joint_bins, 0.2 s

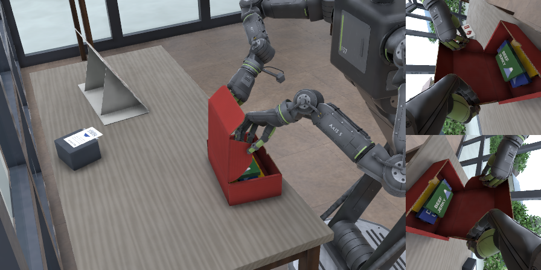R joints 78 52 -98 130 21 -52 18, 465 -112 190, 62 -20 -76, 34 94 4, 0, tips 14 33 123, 22 45 124, 5 51 124, -12 60 120, -28 60 109. L joints 31 41 -44 130 25 -67 -19, 469 114 191, 64 20 -74, -35 93 -5, 1, tips 14 -33 124, 21 -46 123, 4 -54 125, -12 -61 121, -27 -59 109. Torso joints 464. Base. Camera 824 1212 975, -17 -83 -54, -97 25 -7

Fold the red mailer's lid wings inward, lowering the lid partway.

102 130 126 141 67 113 144 0 128 129 128 128 127 128 128 127 129 128 128 128 128 128 128 99 132 125 139 80 152 136 0 129 127 128 128 129 128 128 128 128 128 129 127 128 128 128 128 128 128 128
